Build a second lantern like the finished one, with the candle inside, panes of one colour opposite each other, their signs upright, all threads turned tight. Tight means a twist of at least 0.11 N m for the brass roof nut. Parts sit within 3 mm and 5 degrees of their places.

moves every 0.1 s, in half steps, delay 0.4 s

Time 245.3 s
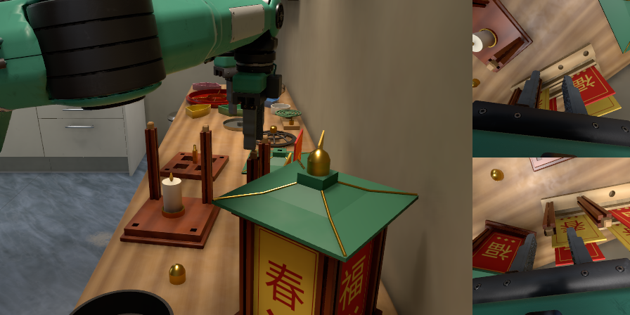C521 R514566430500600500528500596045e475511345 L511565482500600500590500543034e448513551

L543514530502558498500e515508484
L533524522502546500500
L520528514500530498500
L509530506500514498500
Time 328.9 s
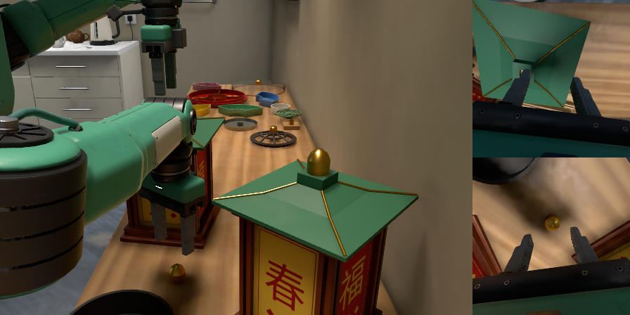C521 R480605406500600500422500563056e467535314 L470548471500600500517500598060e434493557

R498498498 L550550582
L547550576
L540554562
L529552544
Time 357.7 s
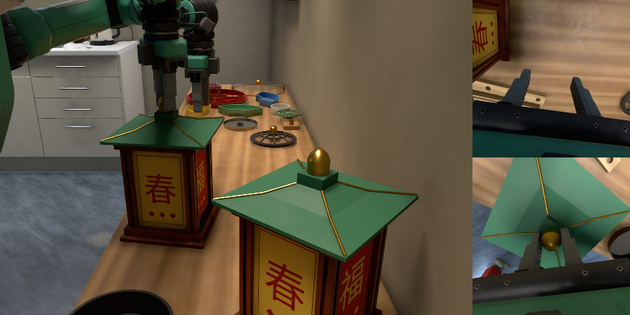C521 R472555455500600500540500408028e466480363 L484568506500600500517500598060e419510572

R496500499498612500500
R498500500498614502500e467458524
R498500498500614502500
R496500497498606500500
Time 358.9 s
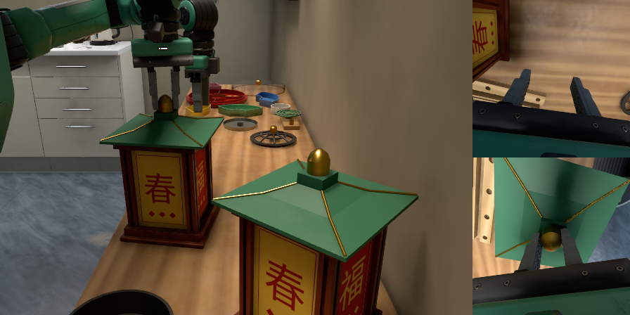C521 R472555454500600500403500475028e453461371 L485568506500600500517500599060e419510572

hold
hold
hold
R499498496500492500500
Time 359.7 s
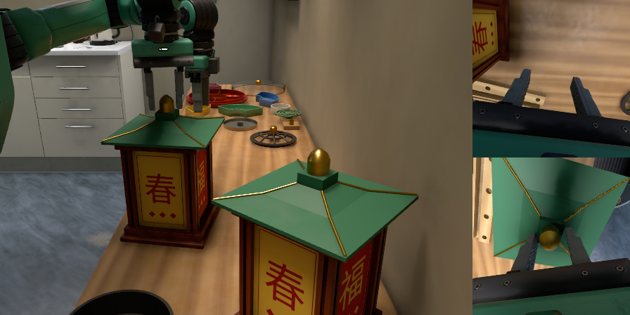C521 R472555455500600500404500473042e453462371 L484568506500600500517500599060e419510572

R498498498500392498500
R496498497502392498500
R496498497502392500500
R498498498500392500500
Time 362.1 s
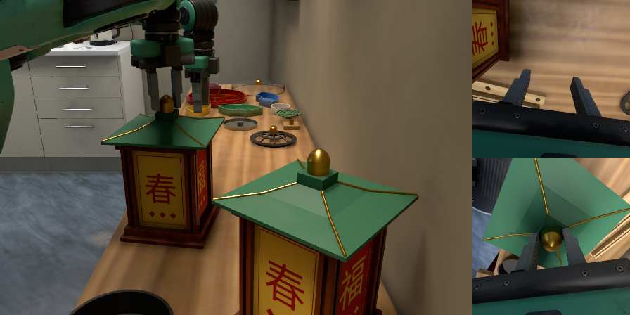C521 R472555454500600500583500556028e472496361 L484568506500600500517500599060e418510572

hold
R498498500500542500500e495486503
R496498499500582500500
R496498497500600500500
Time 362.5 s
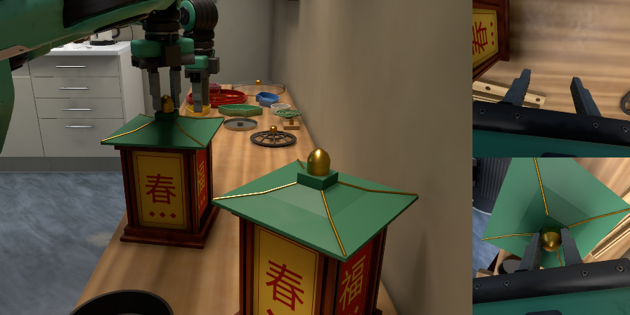C521 R472555454500600500583500555028e472496361 L484568506500600500517500599060e418510572

R496498497500600500500
R498498498500602500500
R498498498500602500500
R498498498500602500500
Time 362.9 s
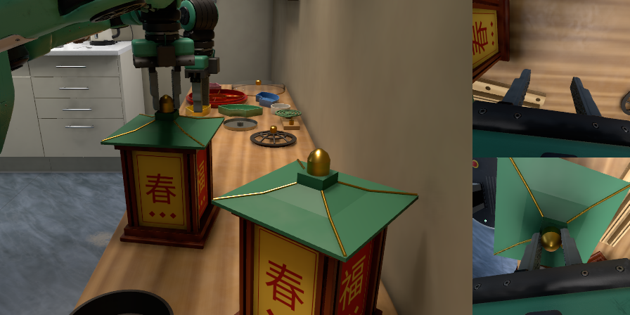C521 R472555455500600500599500513028e471492361 L484568506500600500517500598060e418510572

R496498497500600500500e486466510
R496498499500590500500
R496498499500574500500
R496498497500552500500
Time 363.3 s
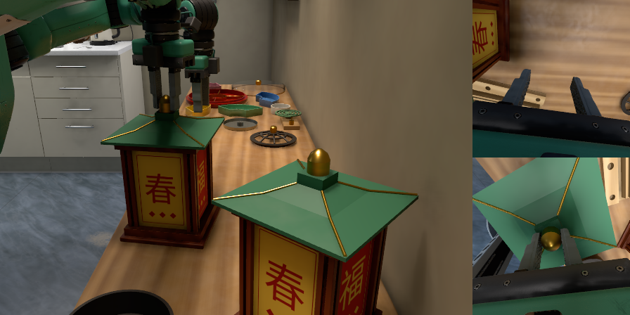C521 R472555455500600500583500444028e469486362 L484568506500600500517500599060e418510572

R498498498500534500500
R498498498500526500500
R498498498500524500500
R496498497500524500500
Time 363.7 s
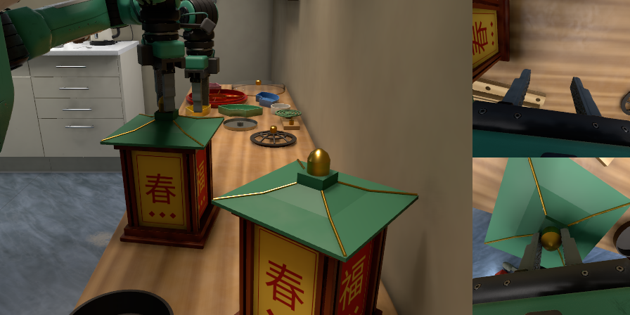C521 R472555455500600500542500409028e466480363 L484568506500600500517500598060e419510572

R496498499500524500500
R498498500500524500500
R498500498500524500500
R496498497500492500500
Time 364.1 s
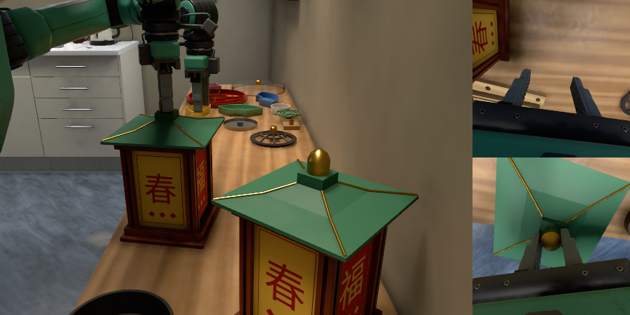C521 R472555454500600500525500403028e465479363 L484568506500600500517500599060e419510572

hold
hold
R498498498500498500500
hold
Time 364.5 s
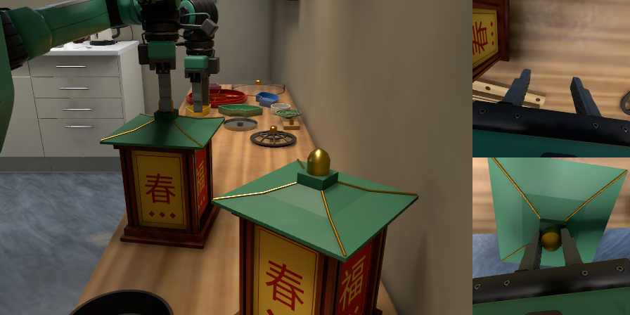C521 R472555455500600500516500401028e465478364 L484568506500600500517500599060e419510572

R498498498500502500500
R496498497500506500500
R496498497500510500500
R496498497500512500500
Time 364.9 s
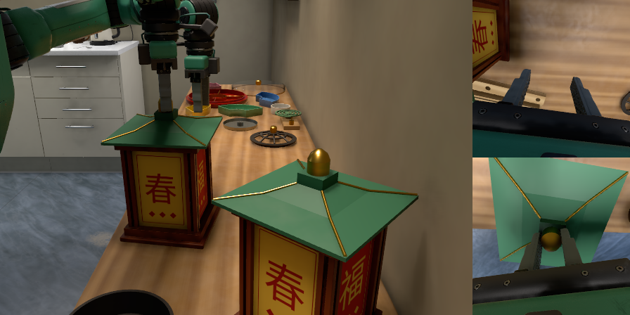C521 R472555455500600500520500402028e465478364 L484568506500600500517500598060e419510572

R498498498500510500532
hold
hold
hold
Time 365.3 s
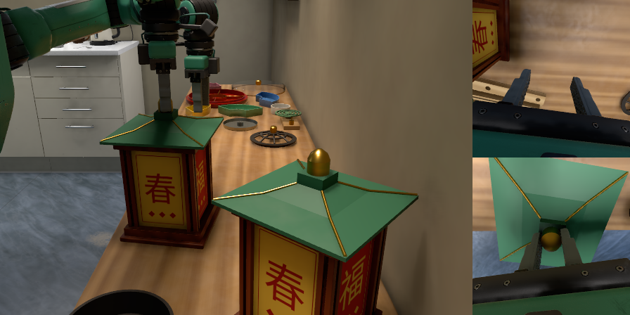C521 R472555454500600500515500401028e465478364 L484568506500600500517500598060e419510572

hold
hold
R496484499
R496456499
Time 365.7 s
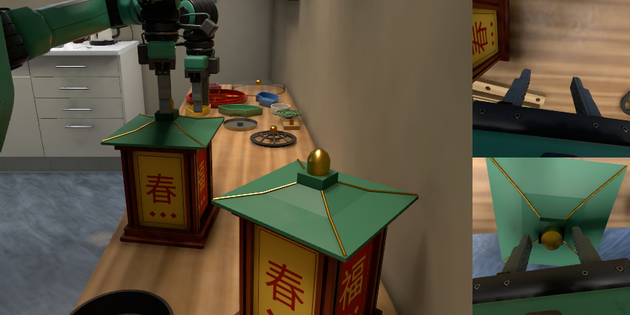C521 R472555454500600500512500401060e465478364 L484568506500600500517500599060e418510572

R498430491
R500414480
R500420457
R501442425
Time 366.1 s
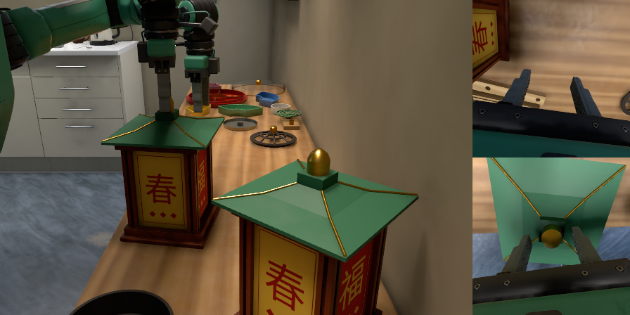C521 R472551455500600500512500401060e464476364 L485568506500600500517500599060e419510572

R501466407
R503476405
R501484425500500500500
R499488449e488496455
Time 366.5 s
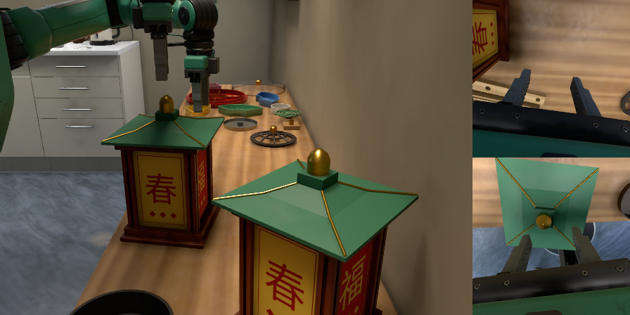C521 R472536447500600500512500401060e461470354 L484568506500600500517500598060e419510572

R497494473
R498496489
hold
hold
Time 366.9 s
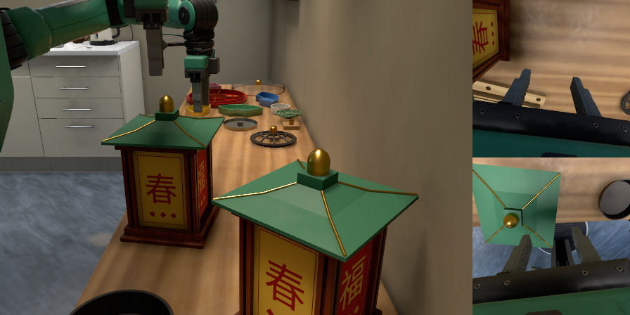C521 R473533431500600500512500401060e458469339 L484568505500600500517500598060e418510572

hold
hold
hold
R497498495
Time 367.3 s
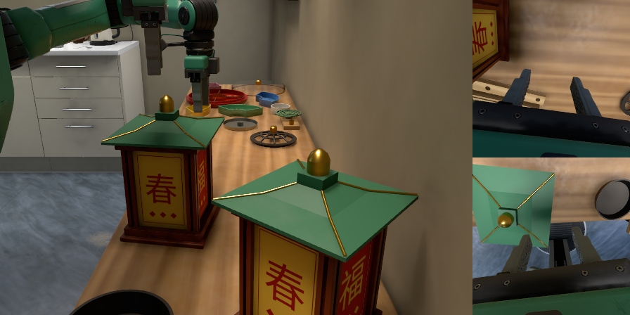C521 R473533430500600500512500401060e457469338 L484568506500600500517500599060e418510572

hold
hold
hold
hold
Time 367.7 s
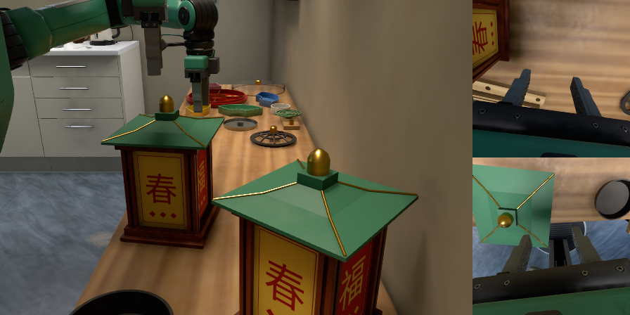C521 R473533430500600500512500401060e457469338 L484568506500600500517500598060e418510572

hold
hold
hold
hold
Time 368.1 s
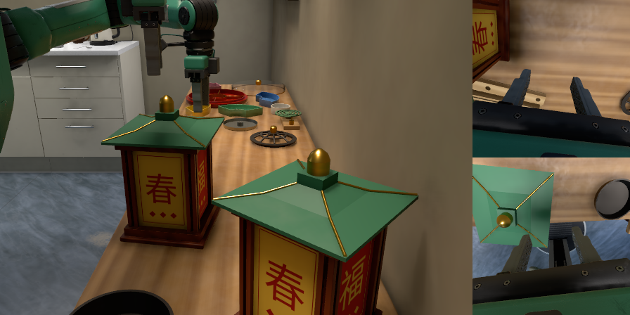C521 R473533429500600500512500401060e457469337 L484568506500600500517500598060e418510572

hold
hold
hold
hold
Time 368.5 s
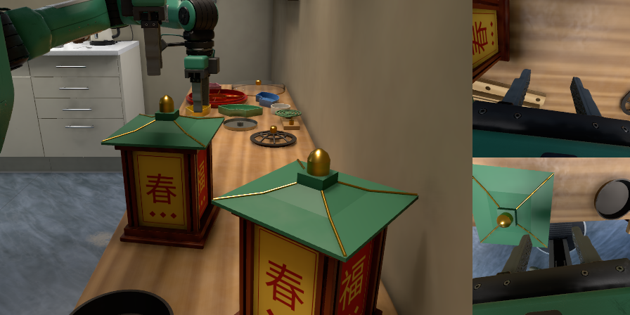C521 R473533429500600500512500401060e457469337 L484568506500600500517500599060e418510572

hold
hold
hold
hold
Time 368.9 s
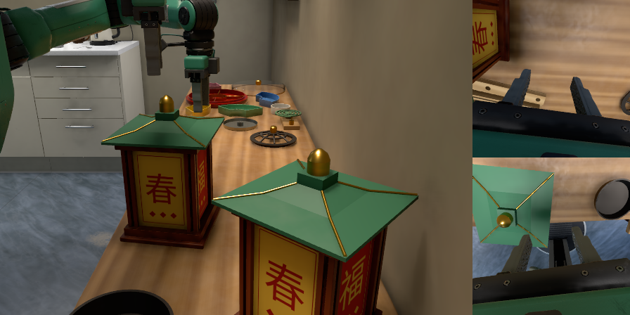C521 R473533429500600500512500401060e457469337 L484568506500600500517500599060e418510572

hold
hold
hold
hold
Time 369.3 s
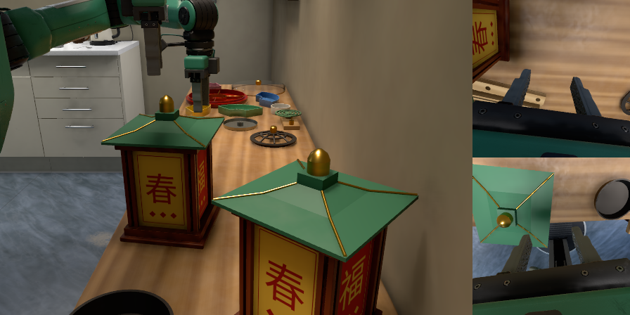C521 R473533429500600500512500401060e457469337 L484568506500600500517500599060e418510572

done
